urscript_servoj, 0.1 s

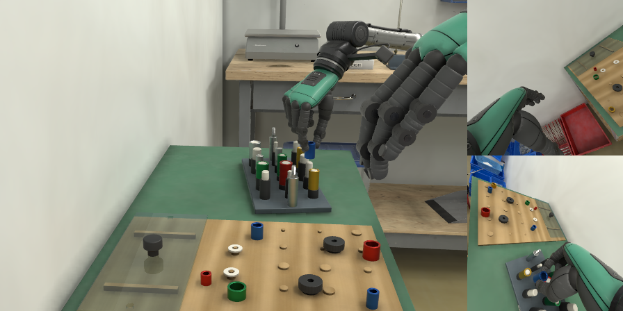R joints 139 88 -115 122 101 -61 -8, 471 -278 932, 1 -1 -100, 75 66 0, 7, tips 15 30 124, 16 59 125, 7 45 63, -10 42 56, -22 42 51. L joints 107 78 -51 122 88 -99 41, 440 295 1094, 0 1 -100, -100 1 0, 96, tips 15 12 123, 21 -106 124, 4 -106 125, -13 -107 122, -28 -104 102. Torso joints 160. Base. Camera 603 702 1227, 1 -95 -31, -100 -1 1
servoj([2.4180, 1.5390, -2.0073, 2.1251, 1.7550, -1.0634, -0.1468]) # right
rq_move(236) # right
set_thumb([0.015, 0.030, 0.124]) # right
set_index([0.016, 0.059, 0.125]) # right
set_middle([0.007, 0.045, 0.063]) # right
set_ring([-0.010, 0.042, 0.056]) # right
set_little([-0.022, 0.042, 0.051]) # right
servoj([1.8733, 1.3685, -0.8864, 2.1351, 1.5395, -1.7277, 0.7162]) # left
rq_move(0) # left
set_thumb([0.015, 0.012, 0.123]) # left
set_index([0.021, -0.106, 0.124]) # left
set_middle([0.004, -0.106, 0.125]) # left
set_ring([-0.013, -0.107, 0.122]) # left
set_little([-0.028, -0.104, 0.102]) # left
set_torso([0.160])
set_base([0.000, 0.000, 0.0000])

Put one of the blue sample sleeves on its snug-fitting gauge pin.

servoj([2.4001, 1.5845, -2.0006, 2.0998, 1.7711, -1.0833, -0.2185]) # right
rq_move(255) # right
set_thumb([0.016, 0.045, 0.119]) # right
set_index([0.018, 0.046, 0.121]) # right
set_ring([-0.011, 0.042, 0.056]) # right
set_little([-0.022, 0.042, 0.050]) # right
set_base([0.000, 0.000, -0.0002])
